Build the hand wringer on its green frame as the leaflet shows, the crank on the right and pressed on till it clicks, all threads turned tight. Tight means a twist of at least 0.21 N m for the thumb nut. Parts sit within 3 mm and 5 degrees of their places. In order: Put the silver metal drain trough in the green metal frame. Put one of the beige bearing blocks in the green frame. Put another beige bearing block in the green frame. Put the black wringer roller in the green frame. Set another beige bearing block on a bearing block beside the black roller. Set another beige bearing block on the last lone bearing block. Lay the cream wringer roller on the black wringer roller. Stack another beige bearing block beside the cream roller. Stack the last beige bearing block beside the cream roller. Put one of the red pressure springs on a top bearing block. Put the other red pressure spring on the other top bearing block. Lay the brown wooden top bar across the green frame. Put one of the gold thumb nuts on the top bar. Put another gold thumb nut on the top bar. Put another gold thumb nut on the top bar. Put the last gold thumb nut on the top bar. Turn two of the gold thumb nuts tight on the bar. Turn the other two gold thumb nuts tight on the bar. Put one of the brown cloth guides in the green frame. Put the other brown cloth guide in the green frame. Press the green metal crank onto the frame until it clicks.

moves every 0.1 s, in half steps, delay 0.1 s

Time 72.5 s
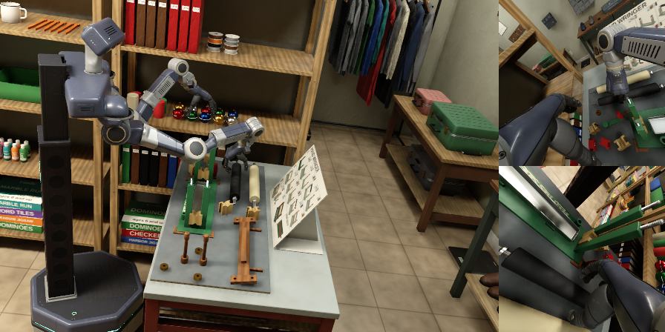C527 R519751732532592520405531511060t515509624i524584626m506585625r490540566l479539559e470706677 L472698750500600500408500462096t515512623i521394624m504394625r487393622l472396602e408698701

R497508496496492498500
R496502500498498499500
hold
R497498501
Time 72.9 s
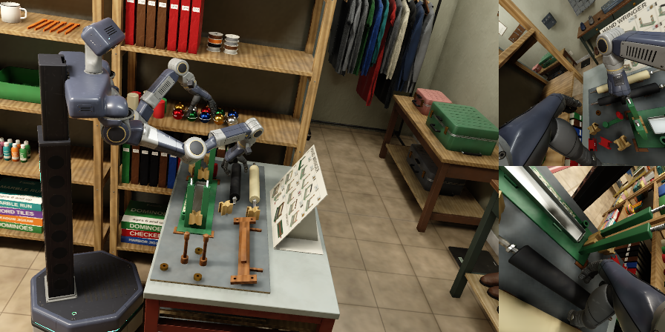C527 R519752732533592520406532507060t515509624i524584626m506585625r490540566l479539559e470706677 L472698750500600500408500462096t515512623i521394624m504394625r487393622l472396602e408698701

hold
hold
hold
R496514498
R496530498500502500500
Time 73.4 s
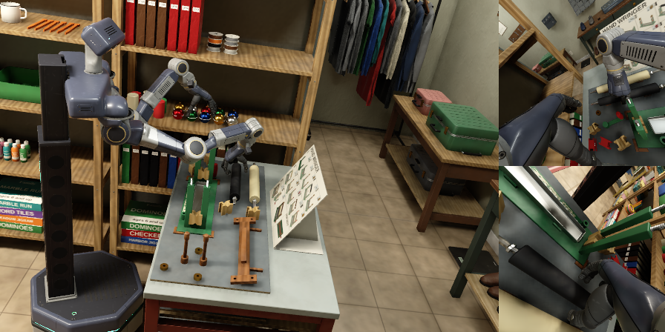C527 R519753732533592520406532507060t515509624i524584626m506585625r490540566l479539559e470707677 L472698750500600500408500462096t515512623i521394624m504394625r487393622l472396602e408698701

R496540498
R496542500
R496538500
R497528501t500505500i500496500m500496500
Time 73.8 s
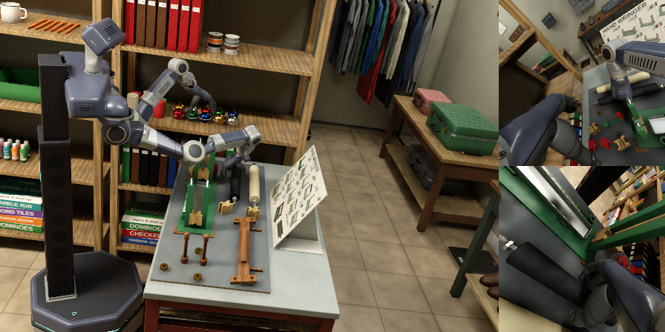C527 R519763731533592520405532508060t515509624i524584626m506585625r490540566l479539559e468711677 L472698750500600500408500462096t515512623i521394624m504394625r487393622l472396602e408698701

R497512501t500513500i500488500m500488500
Ri500488500m500488500
R498502499t500511500i500488500m500488500
Rt501505499i500497499m500497499
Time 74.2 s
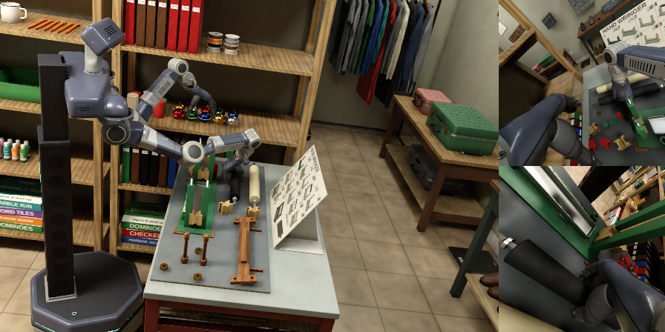C527 R519764732533592520405532508041t515518625i524574626m506575626r490540566l479539559e468711678 L472698750500600500408500462096t515512623i521394624m504394625r487393622l472396602e408698701

Rt502525493i499489497m499489496r500500498l500500498
Rt504541484i498481494m499481492r500500497
Rt505546480i497477493m499477491r500500497l501500497
R496494500t506546480i497475493m499475491r500500497
